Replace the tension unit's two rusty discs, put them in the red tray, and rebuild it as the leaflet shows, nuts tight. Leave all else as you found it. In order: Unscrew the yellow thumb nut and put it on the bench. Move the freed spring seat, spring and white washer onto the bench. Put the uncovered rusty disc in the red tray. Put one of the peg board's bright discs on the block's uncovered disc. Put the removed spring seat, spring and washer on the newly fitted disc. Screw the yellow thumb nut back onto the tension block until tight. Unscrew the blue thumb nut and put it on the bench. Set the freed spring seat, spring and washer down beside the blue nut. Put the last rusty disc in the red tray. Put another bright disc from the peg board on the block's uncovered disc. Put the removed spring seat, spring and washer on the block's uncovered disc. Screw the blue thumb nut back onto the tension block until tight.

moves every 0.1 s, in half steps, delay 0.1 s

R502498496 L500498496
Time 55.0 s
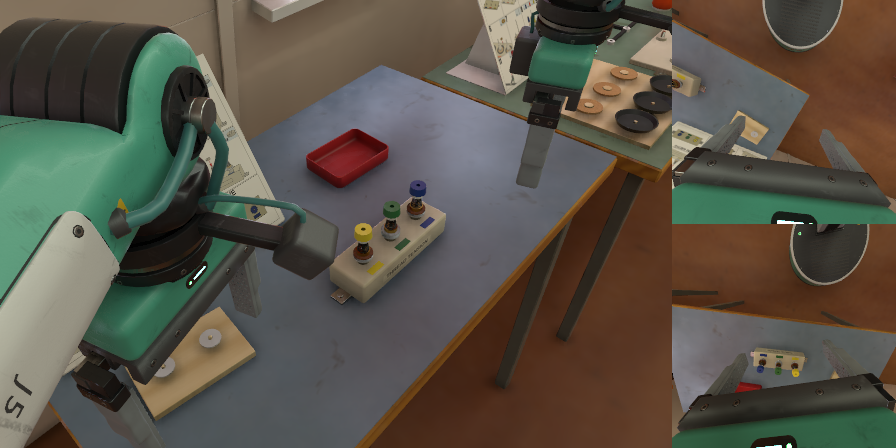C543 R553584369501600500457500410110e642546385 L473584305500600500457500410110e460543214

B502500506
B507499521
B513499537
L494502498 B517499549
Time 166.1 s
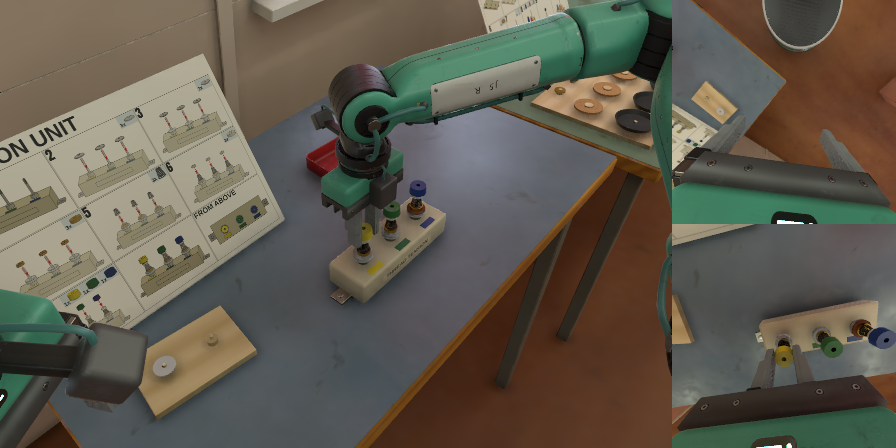C543 R507634388501600500576499565026e597565403 L453584284500600500476500403110e459543192

R504498500500610500500
R504498500500610500500
R504498500500612500500
R504498500500610500500
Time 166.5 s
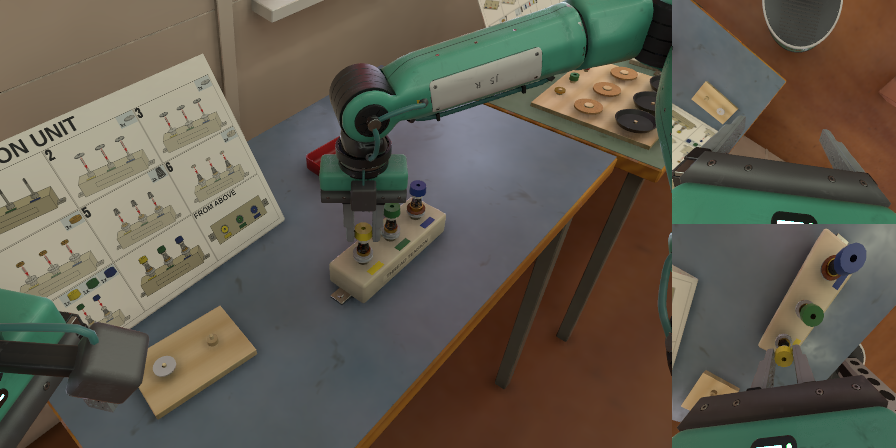C543 R507634388501600499599499487026e597561402 L453584284500600500476500403110e459543192

R504498500500610500500
R504498500500604498510
R504496500500564498508
R502496498500514500500
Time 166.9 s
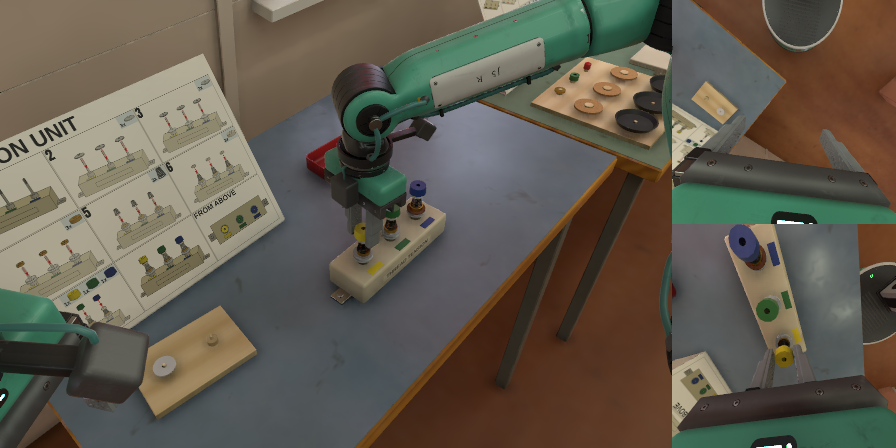C543 R507634388500600499553499415036e596553400 L453584284500600500476500403110e459543192

R502496496500458500500
R502498496500412500500
R502498498500394500500
R502498498500390500500
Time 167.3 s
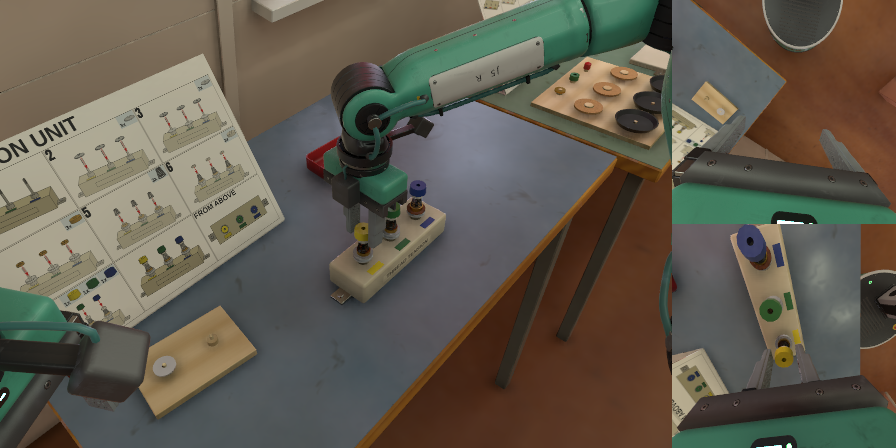C543 R507634388500600499576499435034e596556401 L453584284500600500476500403110e459543192

R504498498502390500500
R504498498502392500500e502528506
R502498498500392500500
R502498498500390500500
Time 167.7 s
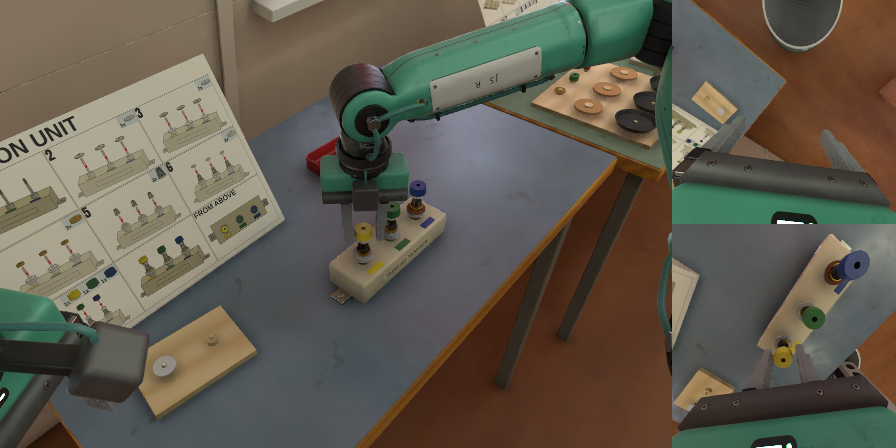C543 R507634388501600500599499513034e597562402 L453584284500600500476500403110e459543192

R502496498500390500500
R504496498500392500500
R502498498500392502500
R502498498500392502500
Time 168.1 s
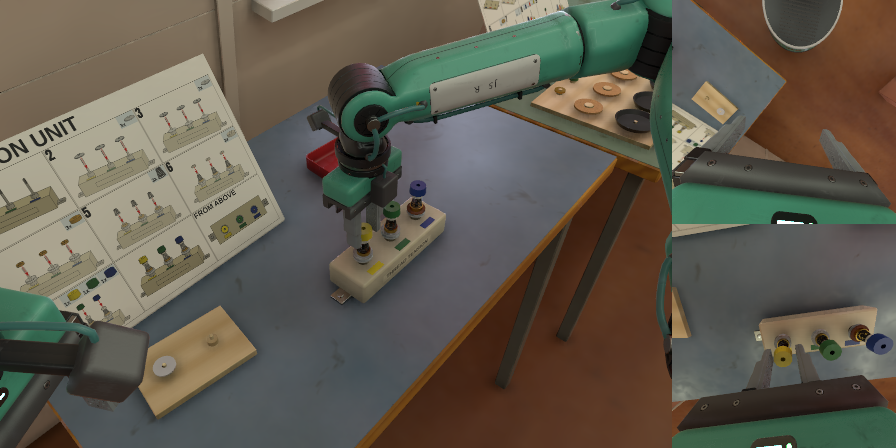C543 R507634388501600500548499588034e598567403 L453584284500600500476500403110e459544192

R502498498500390500500
R504498498502390500500
R504498498502392500500
R502498496500392500500
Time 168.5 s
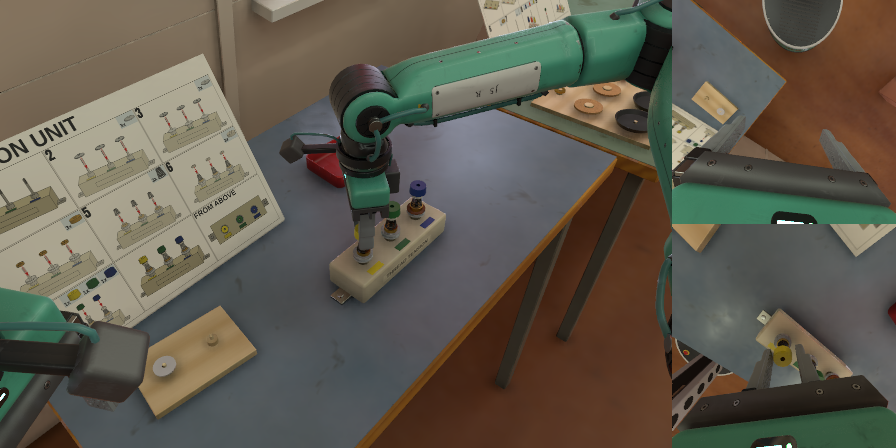C543 R507634389500600501476499597034e598570404 L453584284500600500476500403110e459544192

R502498498500390500500
R504498498500390500500e502520502
R504498498500392500500
R504498498500392500500
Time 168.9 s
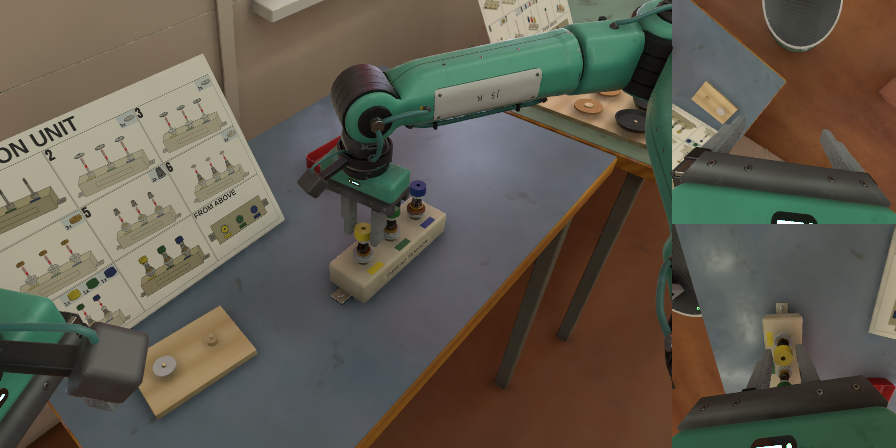C543 R507634389500600501412499547034e599574404 L453584284500600500476500403110e459544192

R504496498500390500500
R504498496500390500500
R504498496500392500500
R504498498502392500500
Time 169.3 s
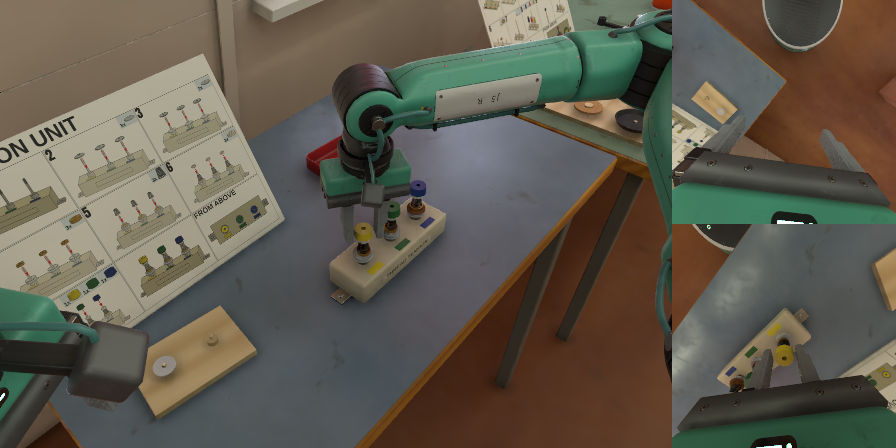C543 R507634388499600500406499466034e599577405 L453584284500600500476500403110e459544192

R504498498502390500500
R504498498500398500500
R504498498500438500500
R504496498500478500500
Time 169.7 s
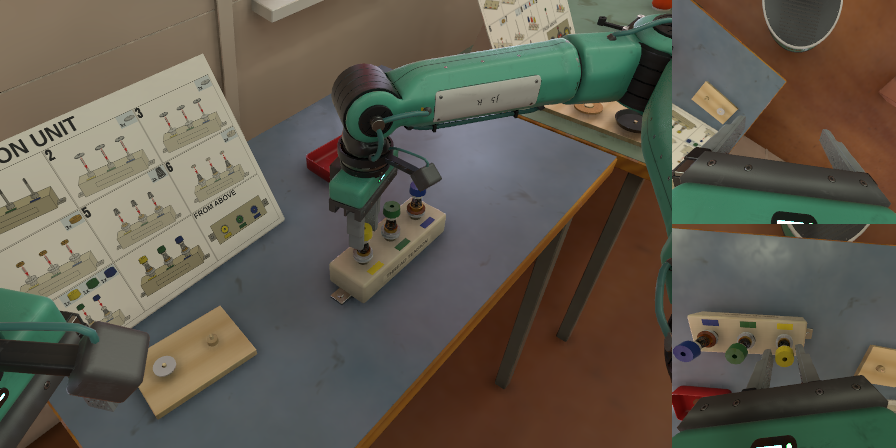C543 R507634388499600499465499406034e599578405 L453584284500600500476500403110e459544192

R504496498
R504498498500502500481
hold
hold
